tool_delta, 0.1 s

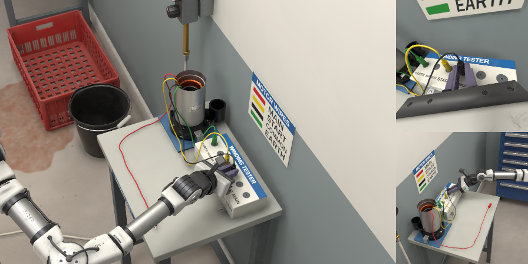R 131 1462 1187, 59 45 67, 75 1 -66, 14. Camera 1547, 2 74 67, 100 -2 0

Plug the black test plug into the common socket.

R490501506500498500486
